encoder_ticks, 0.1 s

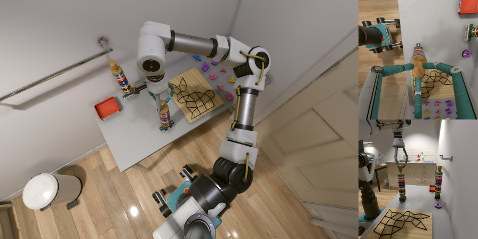R joints 129 52 -91 103 -66 107 -84, 463 -195 1062, -1 0 -100, 75 -66 0, 24, tips 0 -18 199, 16 9 199, -16 9 198. Torso joints 224. Camera 164 -43 1719, 27 -23 -93, -64 -77 0
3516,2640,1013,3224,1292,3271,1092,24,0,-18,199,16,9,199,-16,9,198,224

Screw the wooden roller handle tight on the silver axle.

3540,2646,980,3228,1300,3250,1348,9,0,4,192,-9,-5,188,8,-4,189,224
